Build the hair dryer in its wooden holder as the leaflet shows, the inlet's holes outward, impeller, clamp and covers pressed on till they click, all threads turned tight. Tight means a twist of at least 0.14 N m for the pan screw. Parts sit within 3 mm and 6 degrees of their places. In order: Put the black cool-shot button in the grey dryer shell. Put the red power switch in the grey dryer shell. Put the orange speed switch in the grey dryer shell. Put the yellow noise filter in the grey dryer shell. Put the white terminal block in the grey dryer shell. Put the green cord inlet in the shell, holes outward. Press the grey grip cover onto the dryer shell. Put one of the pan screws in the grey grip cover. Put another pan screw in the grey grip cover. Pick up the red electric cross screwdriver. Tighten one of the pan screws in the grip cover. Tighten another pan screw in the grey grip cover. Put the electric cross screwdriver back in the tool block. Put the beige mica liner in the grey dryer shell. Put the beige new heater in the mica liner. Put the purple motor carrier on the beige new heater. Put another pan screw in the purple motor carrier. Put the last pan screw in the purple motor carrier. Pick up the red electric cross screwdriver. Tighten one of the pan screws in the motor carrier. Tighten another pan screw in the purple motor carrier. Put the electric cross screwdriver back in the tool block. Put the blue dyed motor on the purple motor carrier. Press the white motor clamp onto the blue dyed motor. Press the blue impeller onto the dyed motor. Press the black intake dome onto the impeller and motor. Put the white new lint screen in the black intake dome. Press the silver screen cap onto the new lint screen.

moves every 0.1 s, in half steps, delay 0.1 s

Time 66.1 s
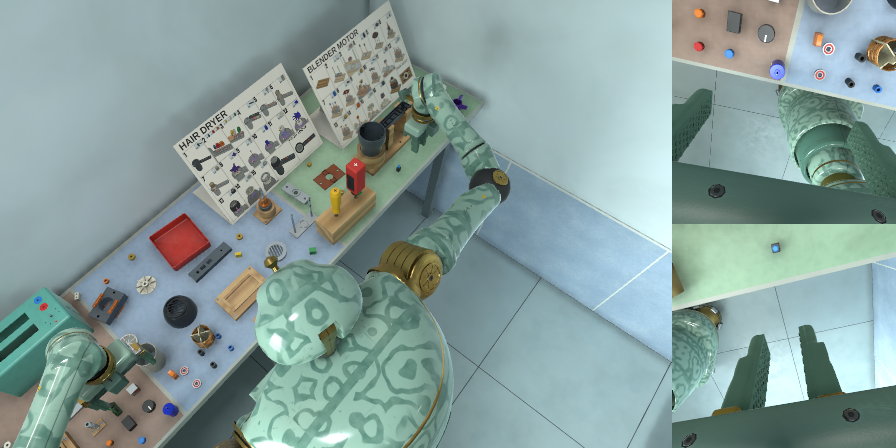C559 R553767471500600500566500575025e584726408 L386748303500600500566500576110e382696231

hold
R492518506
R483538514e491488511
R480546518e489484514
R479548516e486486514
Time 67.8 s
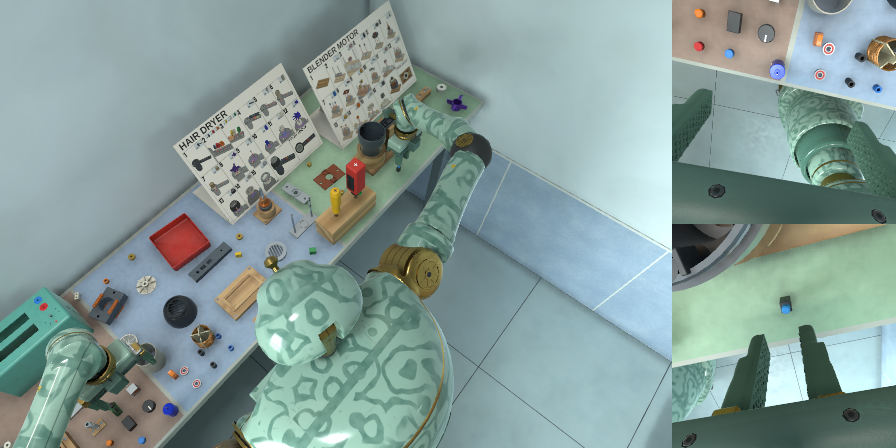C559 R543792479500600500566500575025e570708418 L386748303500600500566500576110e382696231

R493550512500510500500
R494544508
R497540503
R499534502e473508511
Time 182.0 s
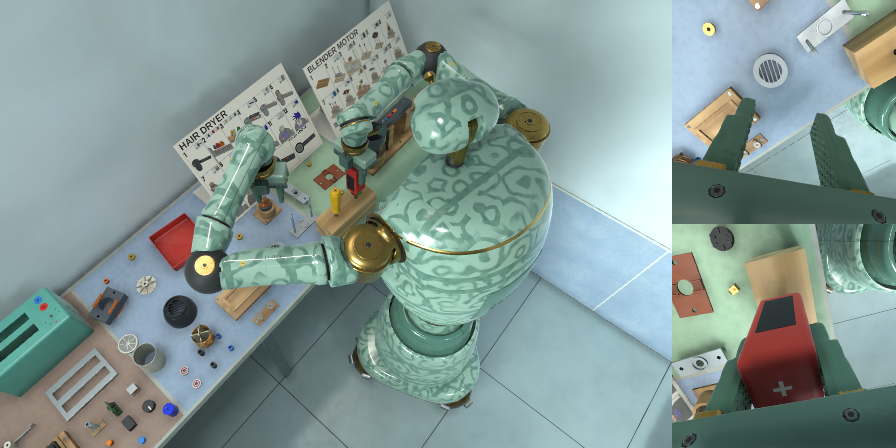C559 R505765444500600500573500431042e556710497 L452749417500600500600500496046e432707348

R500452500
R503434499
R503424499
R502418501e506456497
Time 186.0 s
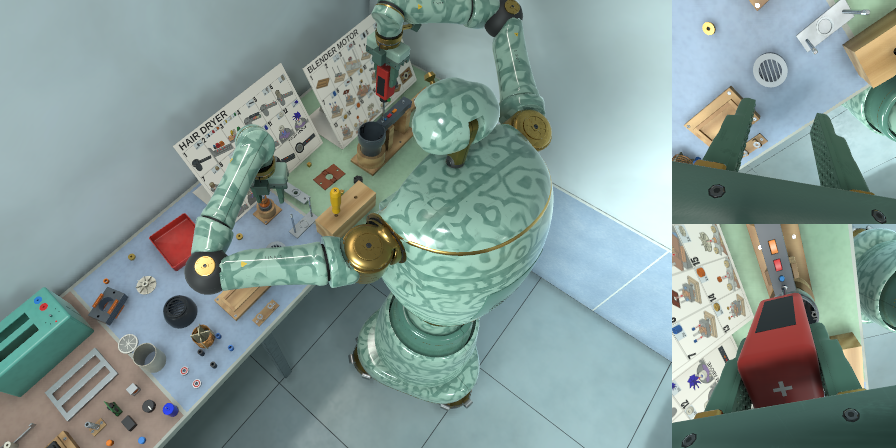C559 R528732503500600501573501432042e599690509 L452749417500600500600500496046e432707348

hold
hold
hold
hold
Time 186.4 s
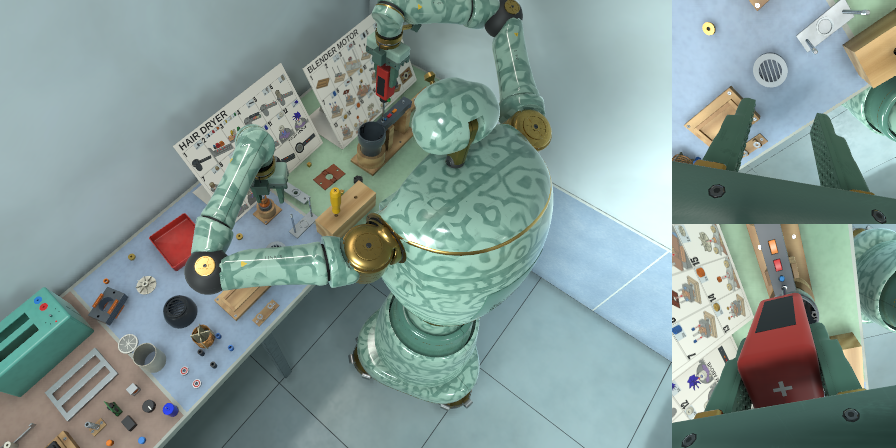C559 R528732503500600501573501432042e599690510 L452749417500600500600500496046e432707348

hold
hold
hold
hold
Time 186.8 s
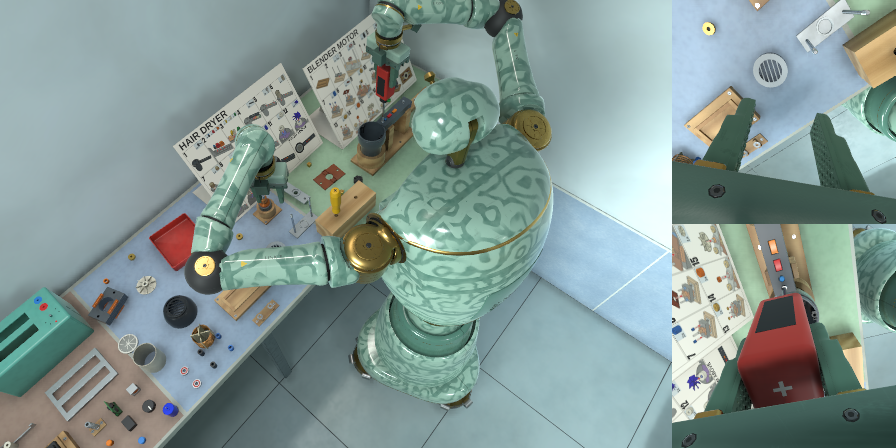C559 R528732503500600501573501432042e599690510 L452749417500600500600500496046e432707348

hold
hold
hold
hold
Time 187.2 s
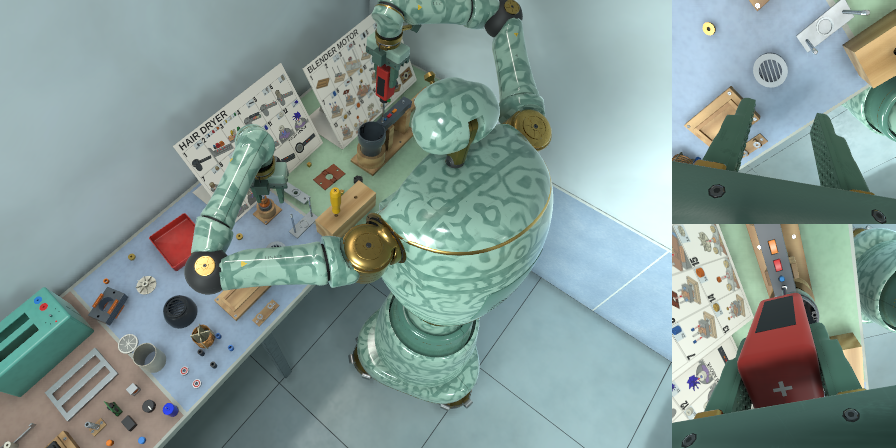C559 R528732503500600501573501432042e599690510 L452749417500600500600500496046e432707348

hold
hold
hold
hold
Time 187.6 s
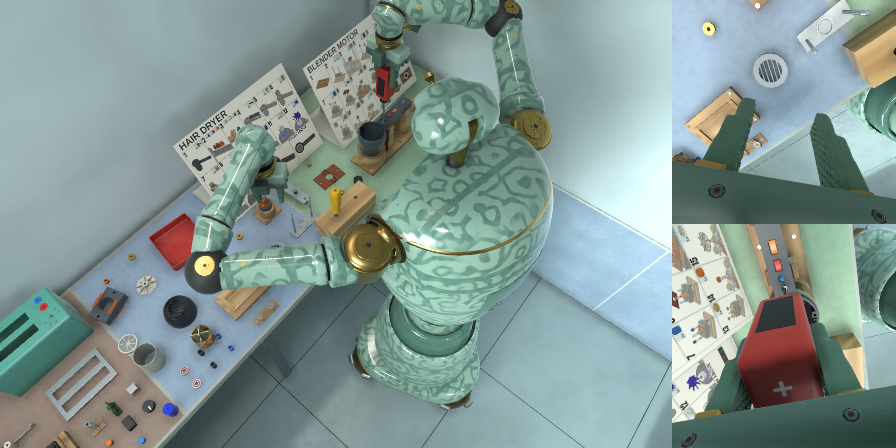C559 R528732503500600501573501432042e599690510 L452749417500600500600500496046e432707348

hold
hold
hold
hold
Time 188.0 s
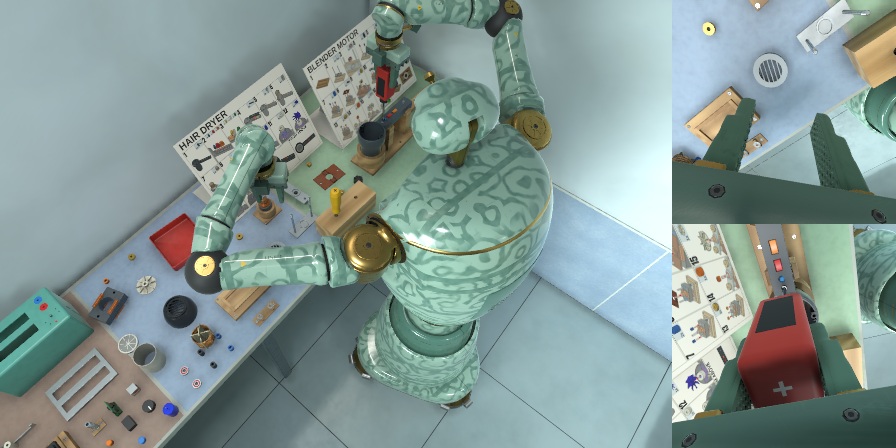C559 R528733503500600501574501432042e599690510 L452749417500600500600500496046e432707348

hold
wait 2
R500506500498504499500
R499500502498502499500
R502500501498496499500
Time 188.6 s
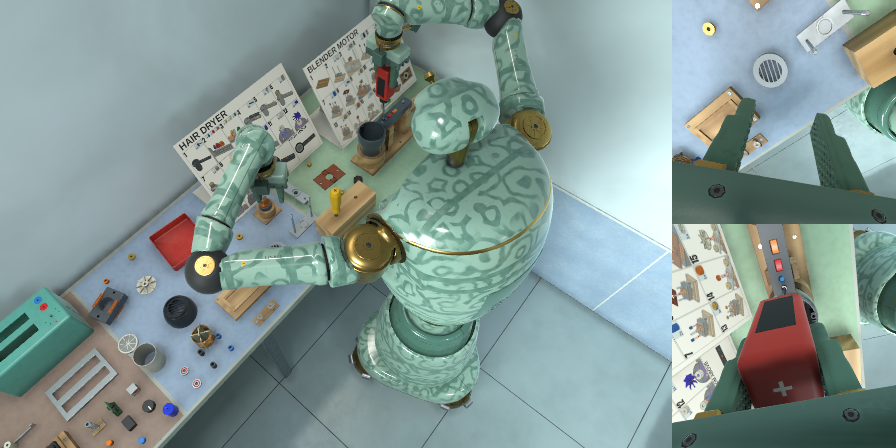C559 R528732503500600501575501433042e599690510 L452749417500600500600500496046e432707348

R502500501498490499500
R501500498500486500500
R501496498500488500500
R501484498500492500500
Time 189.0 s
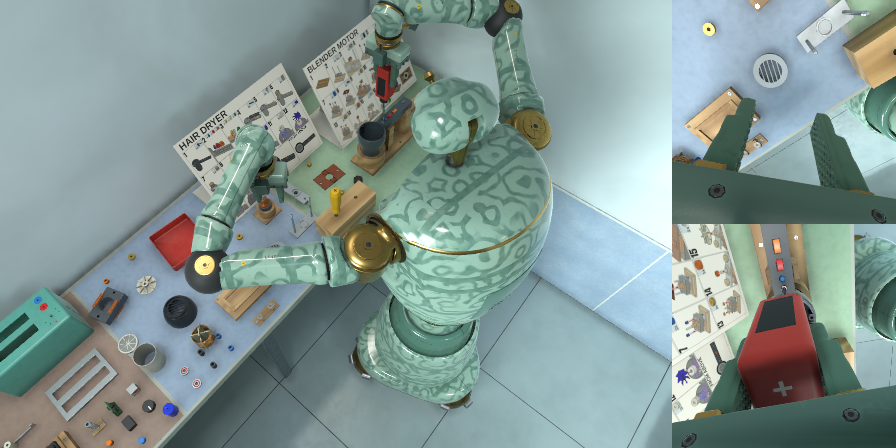C559 R528732503500600500579500439042e599690509 L452749417500600500600500496046e432707348

R504468502500498500500
R510456510500502500500
R522454521500504500500
R531464535500506500500
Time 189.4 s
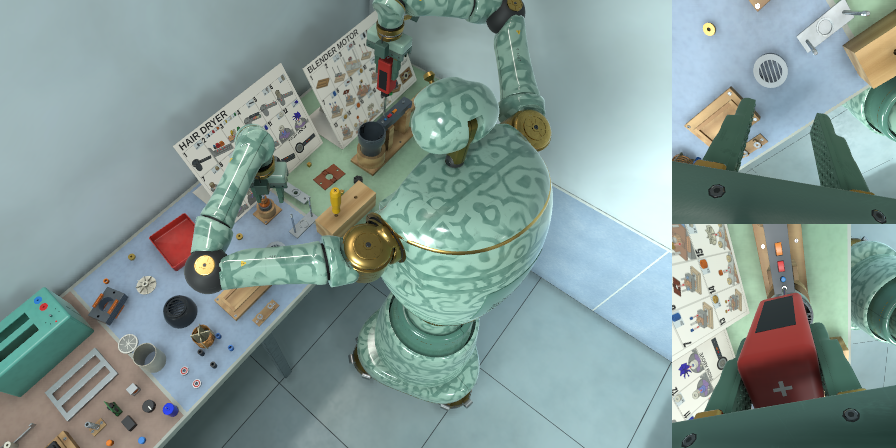C559 R529726505500600500580500440042e600687508 L452749417500600500600500496046e432707348

R538478544500508500500
R540486543500508500500
R539490542500508500500
R537494541501508498500
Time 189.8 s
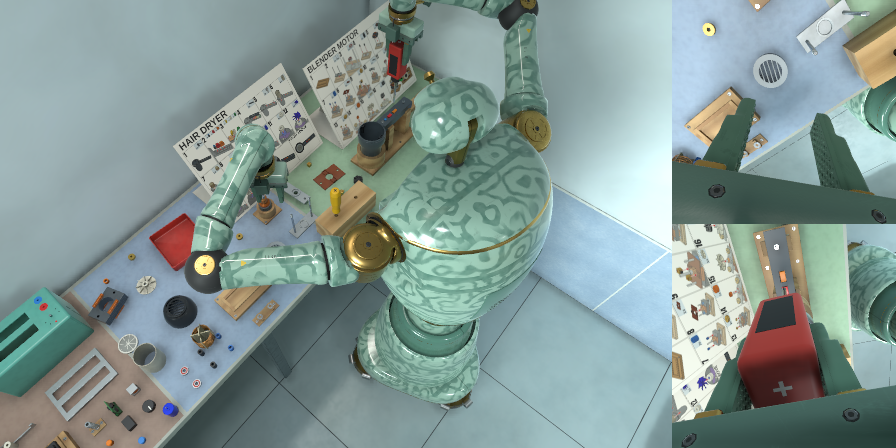C559 R537722514500600499577500436042e607684508 L452749417500600500600500496046e432707348

R535498540503508499500
R530508533502506501500
R525516525500504500500
R513510514
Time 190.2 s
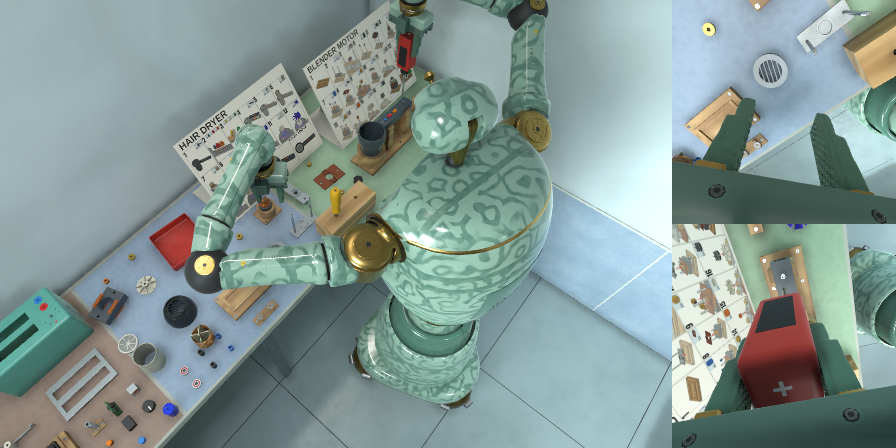C559 R544723522500600500573500432042e613685507 L452749417500600500600500496046e432707348

R504502505
hold
hold
R501512498
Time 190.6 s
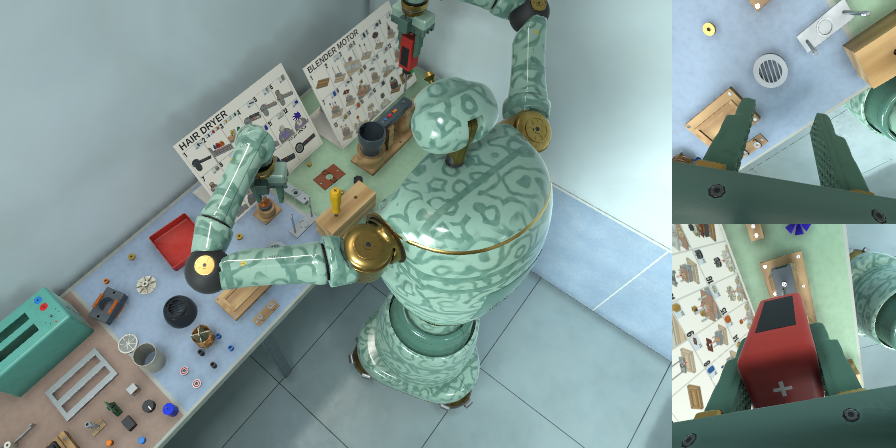C559 R545724523500600500573500432042e614686508 L452749417500600500600500496046e432707348

R501524498
R501526498
R501518498
R501514498
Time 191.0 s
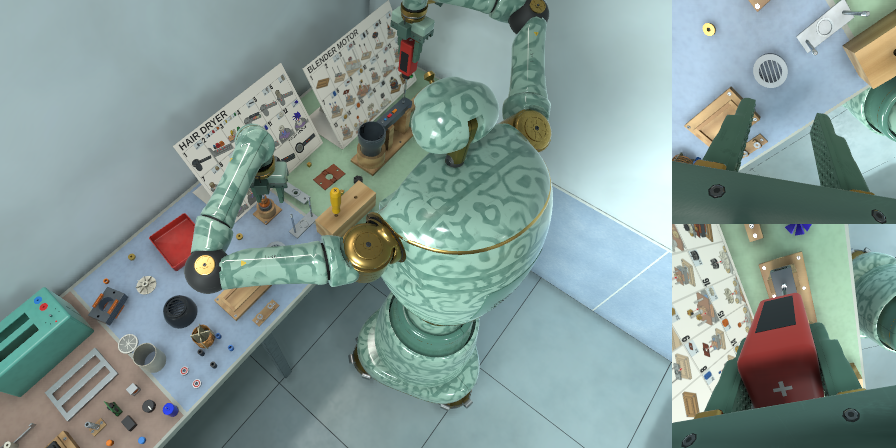C559 R545729523500600500573500432042e615688508 L452749417500600500600500496046e432707348

R501514498
R501518498
R501520498
R501520498
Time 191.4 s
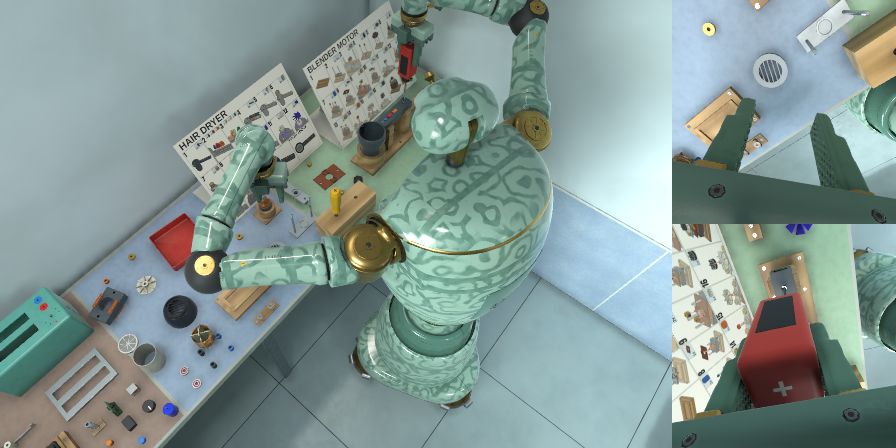C559 R545731523500600500573500432042e615690509 L452749417500600500600500496046e432707348

hold
hold
hold
R502520501
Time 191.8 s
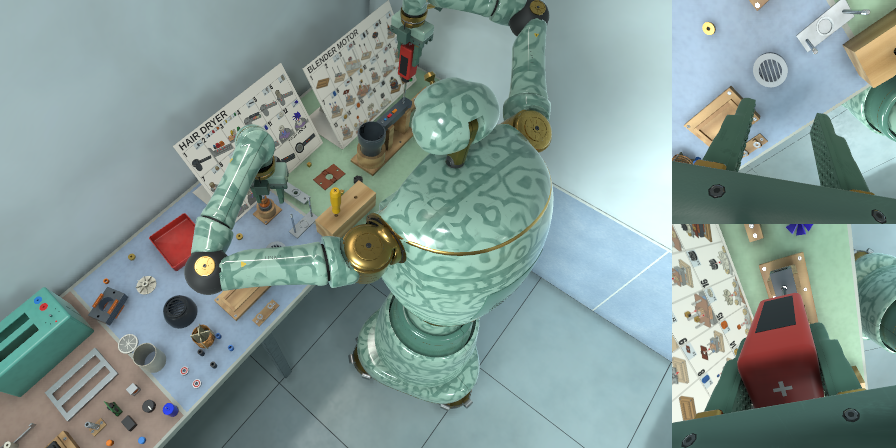C559 R545732523500600501573501432042e615690509 L452749417500600500600500496046e432707348

hold
hold
hold
hold
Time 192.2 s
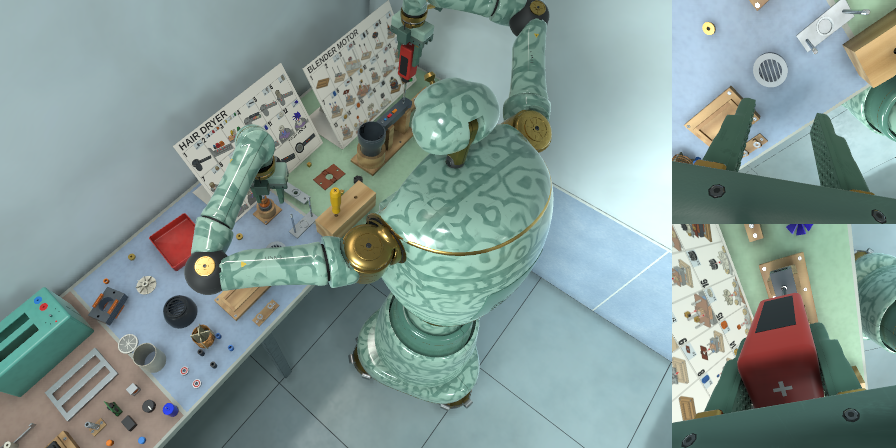C559 R545732523500600501573501432042e615690509 L452749417500600500600500496046e432707348

hold
hold
hold
hold
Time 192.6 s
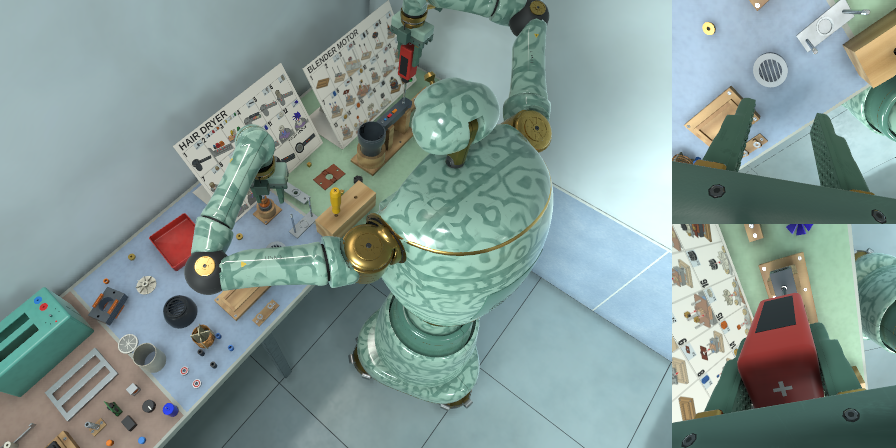C559 R545732523500600501573501432042e615690509 L452749417500600500600500496046e432707348

hold
hold
hold
hold
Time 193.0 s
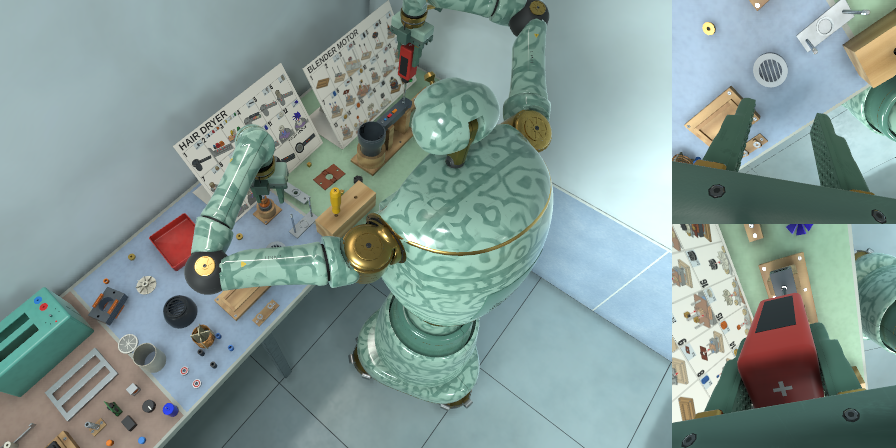C559 R545732523500600501573501432042e615691509 L452749417500600500600500496046e432707348

hold
hold
hold
hold
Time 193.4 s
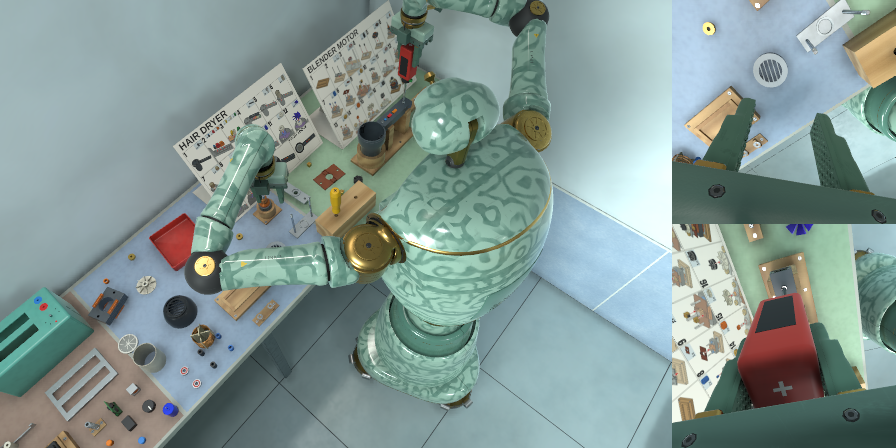C559 R545732523500600501573501432042e615691509 L452749417500600500600500496046e432707348

hold
hold
hold
hold
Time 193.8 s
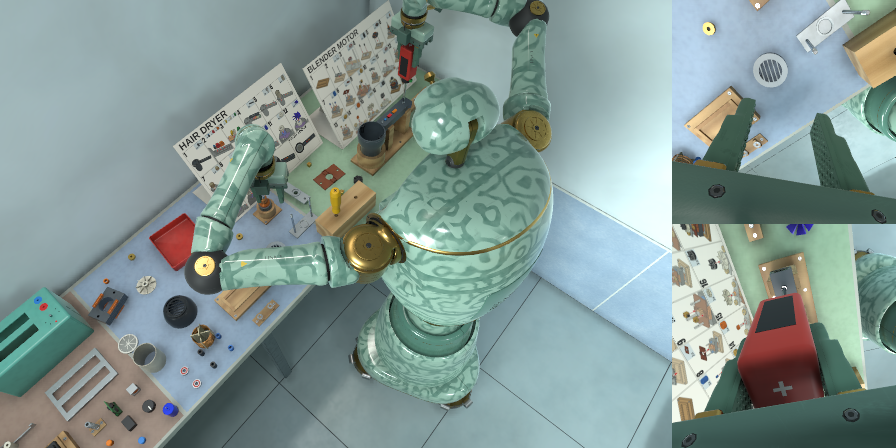C559 R545732523500600501573501432042e615691509 L452749417500600500600500496046e432707348

hold
hold
hold
hold
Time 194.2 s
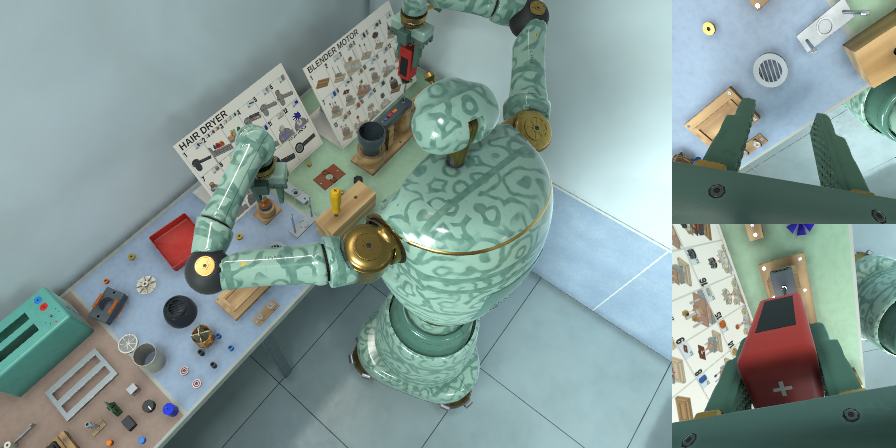C559 R545732523500600501574501433042e615691509 L452749417500600500600500496046e432707348

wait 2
R502506501
R502500501498502499500
R500500500498496499500
R501500498500490500500
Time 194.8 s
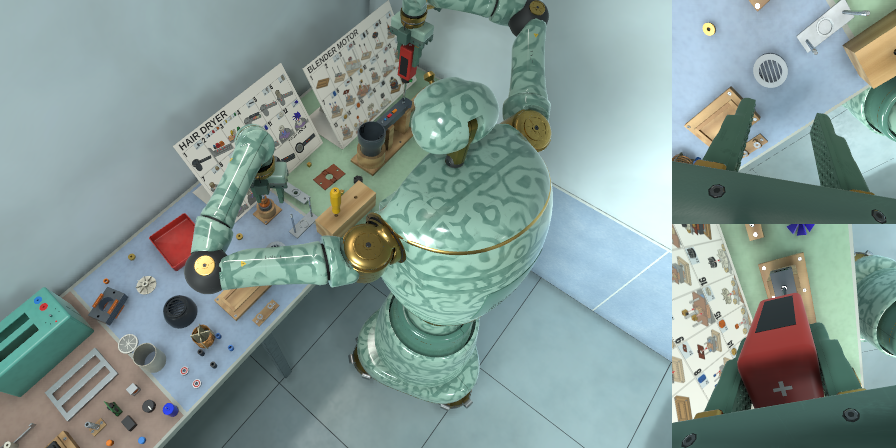C559 R545732523500600500575500434042e615691509 L452749417500600500600500496046e432707348

R501500498500486500500
R500496500500488500500
R500484500
R500464496500498500500
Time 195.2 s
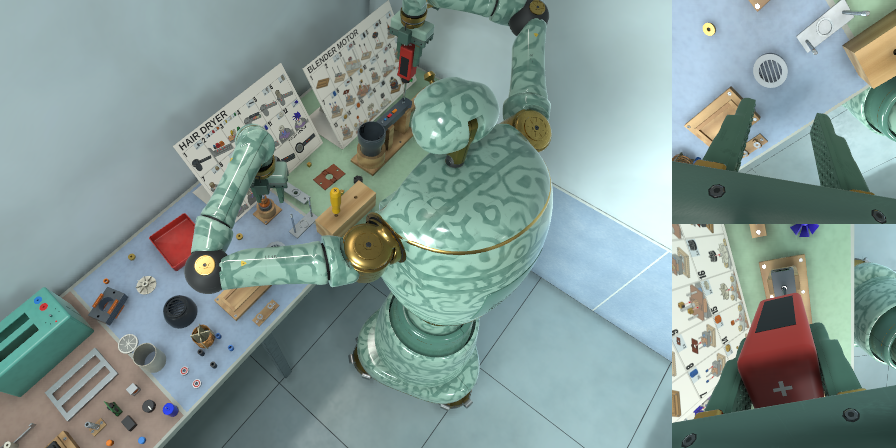C559 R545732523500600500580500440042e615690509 L452749417500600500600500496046e432707348

R492444477
R480436457
R468456434500502500500
R457482417500504500500
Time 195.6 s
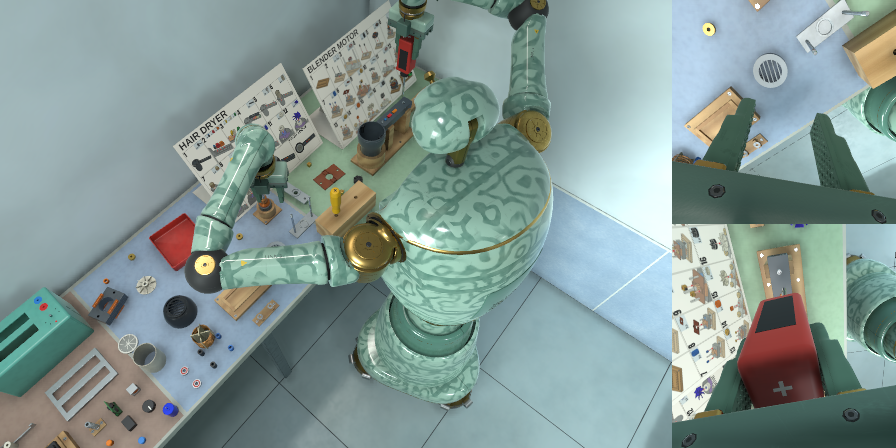C559 R542721517500600500580500440042e613685507 L452749417500600500600500496046e432707348

R451502402500506500500
R447512393500506500500
R445516388500504500500
R446516383499504502500
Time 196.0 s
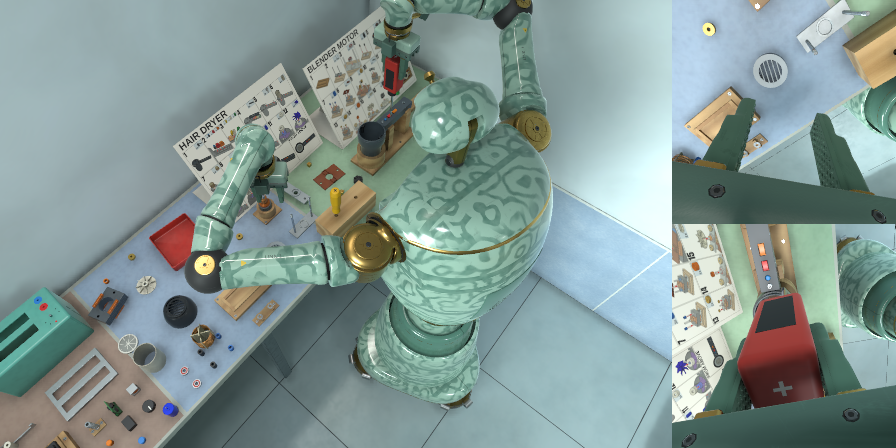C559 R531722496500600501578500437042e603683507 L452749417500600500600500496046e432707348

R444516382499506502500e414514494
R443516384497506501500
R443518384498504499500
R443518384500504500500
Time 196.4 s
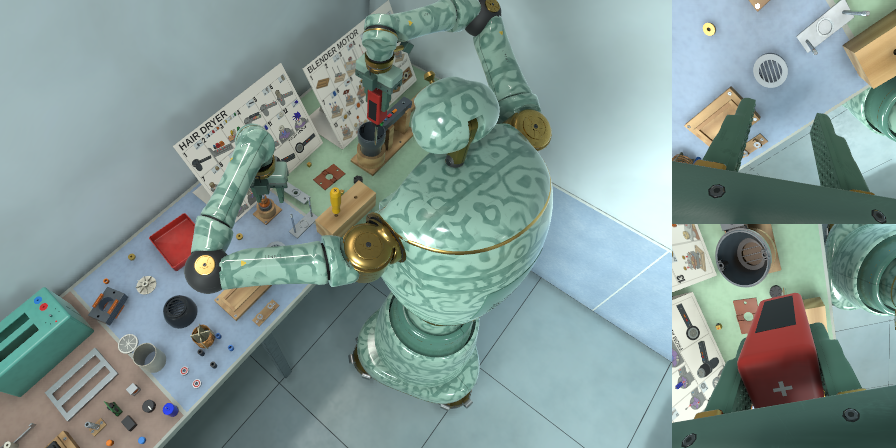C559 R519726471500600500575500434042e584685505 L452749417500600500600500496046e432706348

R446526390499506502500
R455534404
R465542431499502502500
R477546455499502502500
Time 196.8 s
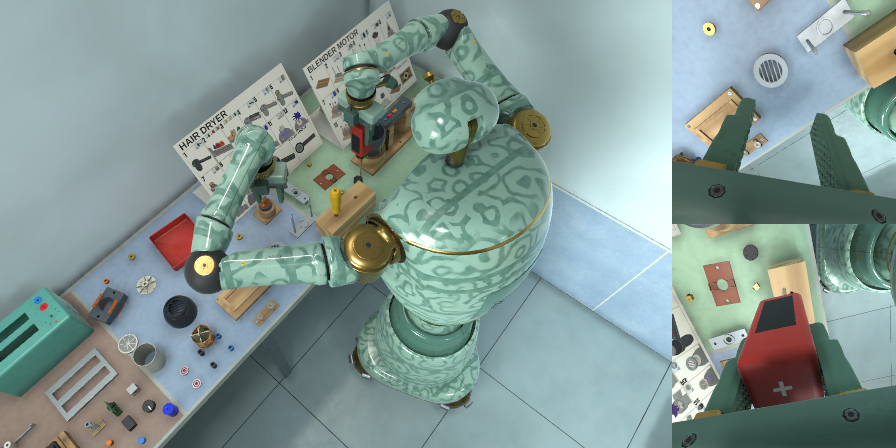C559 R508733449500600500574500432042e564687497 L452749417500600500600500496046e432707348

R487550474
R493548487
R499528493
hold
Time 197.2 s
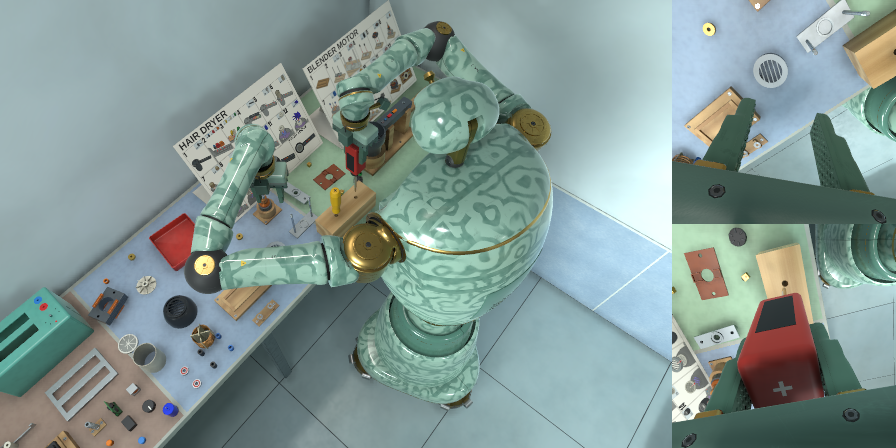C559 R506743444500600500573500432042e557694495 L452749417500600500600500496046e432707348

hold
hold
R502512501e496518503
R502526501501500498500e495526504
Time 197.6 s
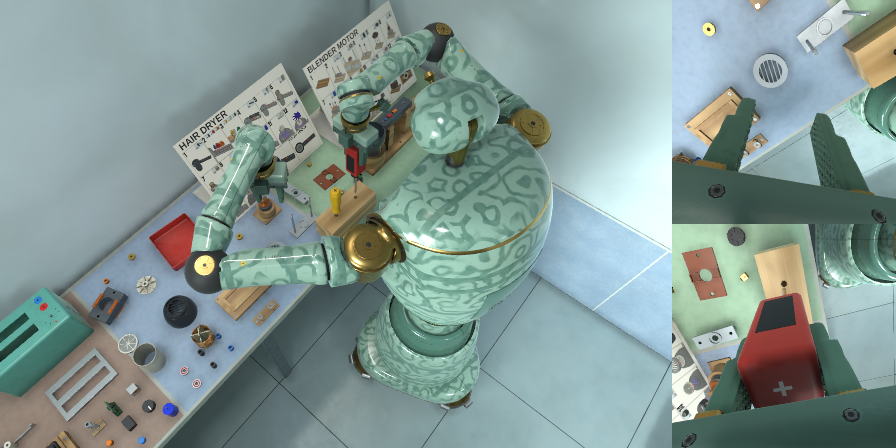C559 R506743444499600500573500432042e557695495 L452749417500600500600500496046e432707348

R502528501e496520503
R501520498e499510502
R501516498
R501514498
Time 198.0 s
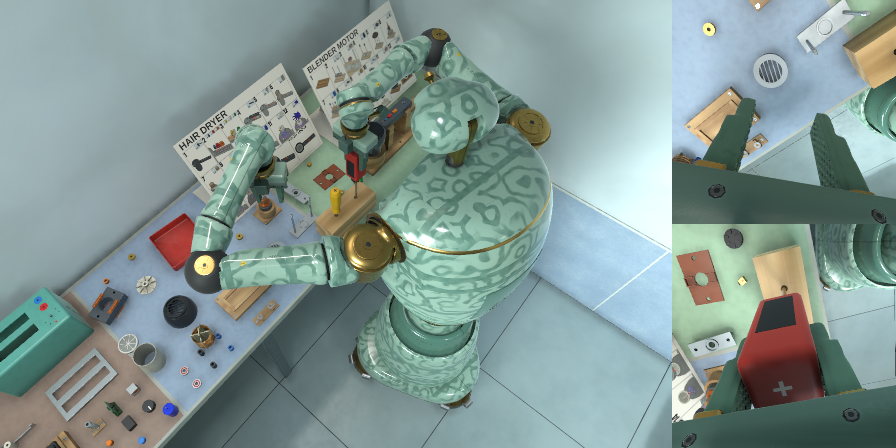C559 R506749444500600500573500432042e556699496 L452749417500600500600500496046e432707348

R500514500
R502514501
R503508499
hold
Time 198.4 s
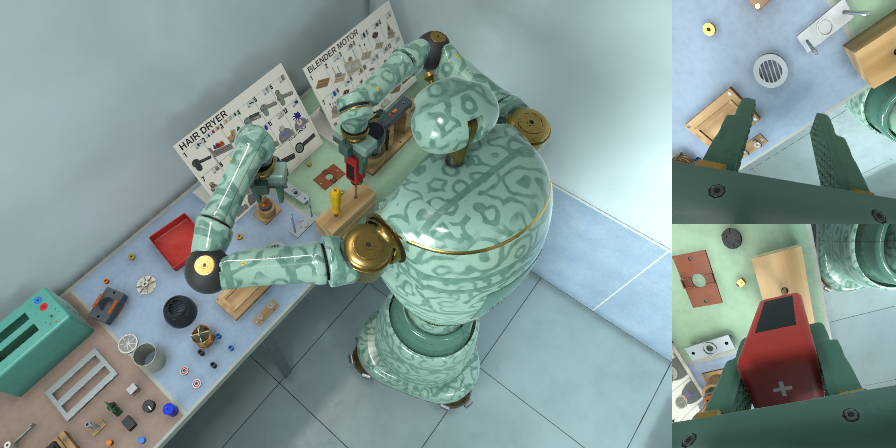C559 R506753444500600500573500432042e556701496 L452749417500600500600500496046e432707348

hold
R501508498
R501522498
R500534500
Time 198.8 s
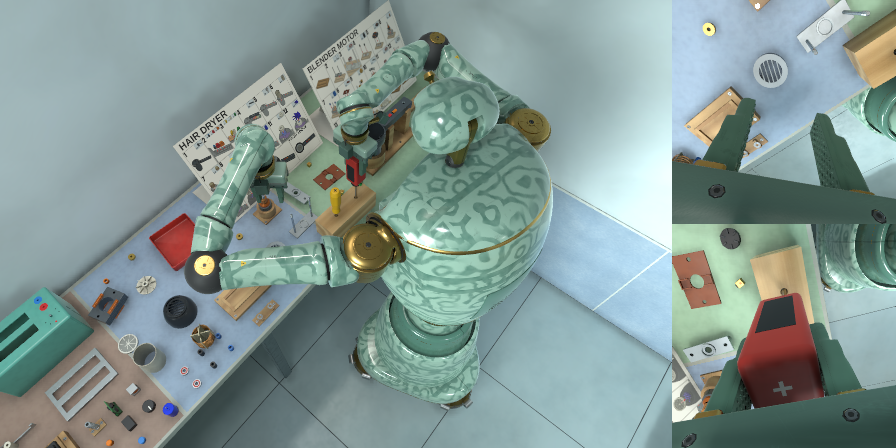C559 R506755444500600500573500432042e556702496 L452749417500600500600500496046e432707348

R502540501
R503538499
R503534499
R500518500
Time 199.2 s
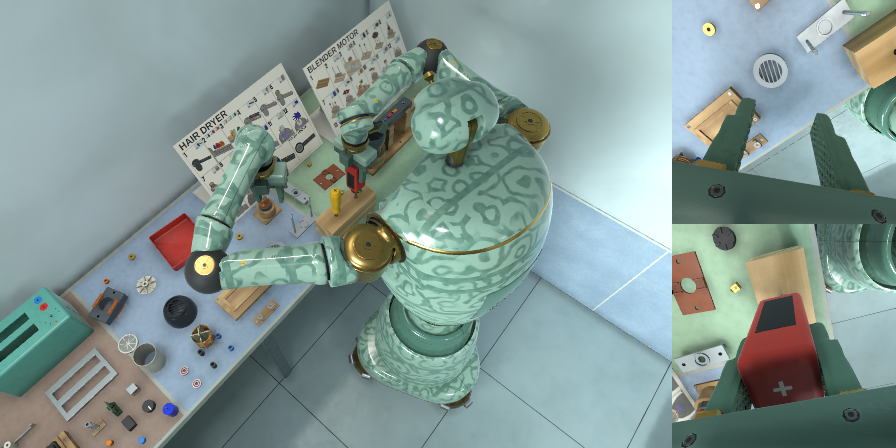C559 R506763444500600500573500432042e556708497 L452749417500600500600500496046e432707348

R500504500
hold
R503498499
R503500499500500500516 L497500496500500500473
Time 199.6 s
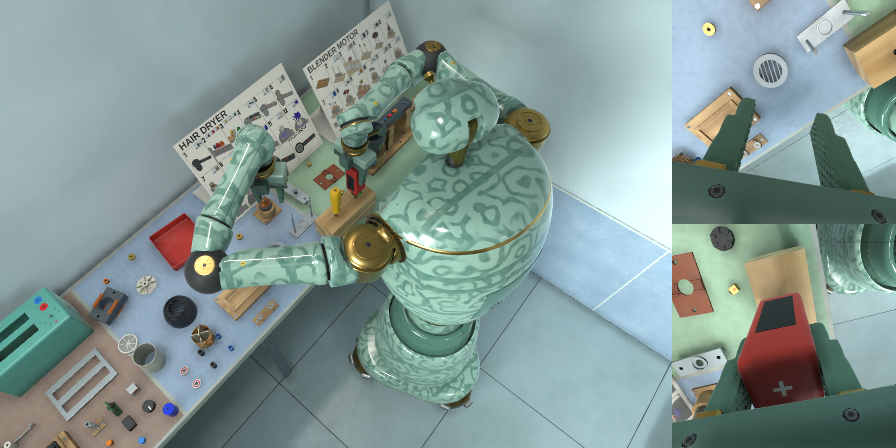C559 R506765444500600500573500432042e556709497 L452749417500600500600500496046e432707348

L484504480
L468512459500498500500
L444520435
R501494498 L425524416500496500500
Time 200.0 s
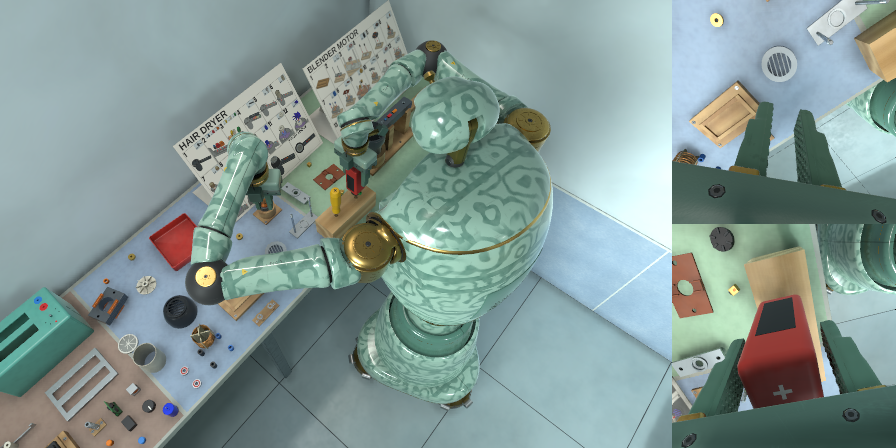C559 R506765444500600500573500432058e556709497 L446751411500600500600500496019e433708342

R500474500 L418526405500496500500
R500450500 L419528403500496500500
R501430498 L419528403
R504422502 L416528404499496502500
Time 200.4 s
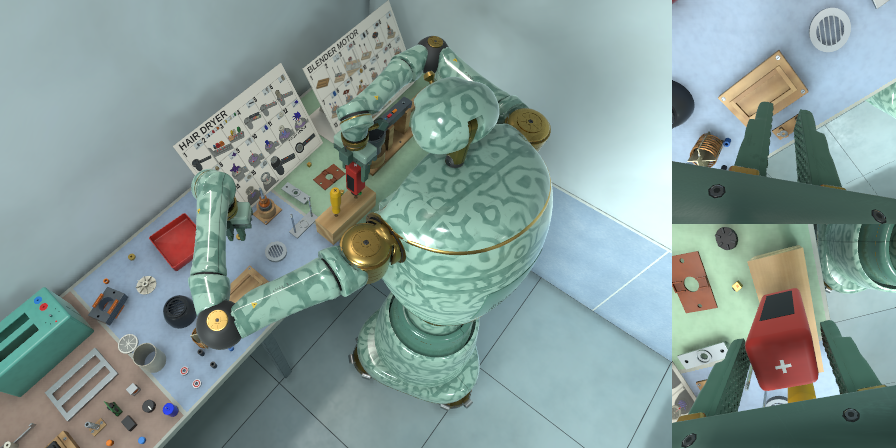C559 R506758444500600500573500432058e556706497 L429757391501600501600499499019e441712322

R515436515 L416528404499496502500
R528456529e532478517 L416528404499496502500
R538476539e545494530 L418528405499496502500
R541488545 L415528405500496500500
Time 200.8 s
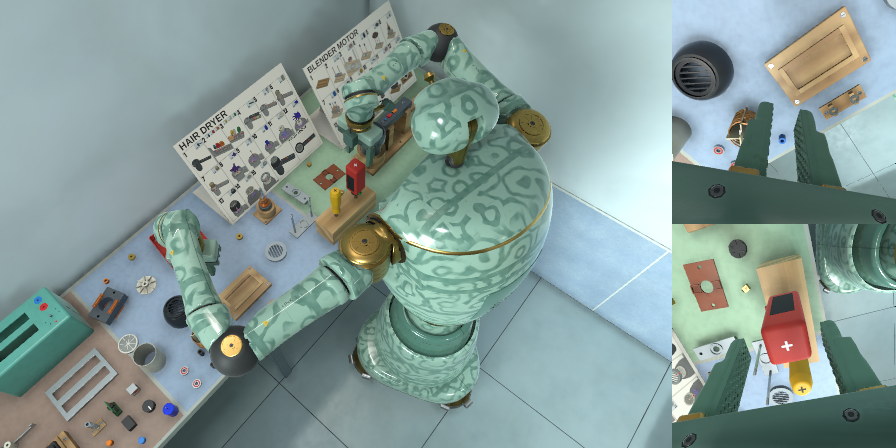C559 R510746448500600500573500432058e560697498 L410763370501600500600499502019e449713310

R543494546 L415526405500496500500
R545498550 L415528405499496502500
R558500561 L417528406
R572500576 L418526409501496503500
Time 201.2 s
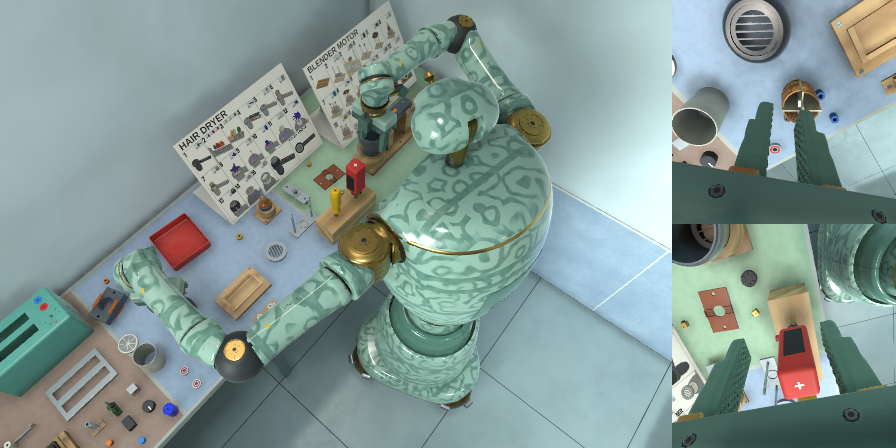C559 R519745459500600500573500432058e573697505 L392770350501600500600499505019e451713307

R580500587 L428524419
R584500592 L437526431498498504500
R586500593 L445532442498498504500
R583500589 L452538451
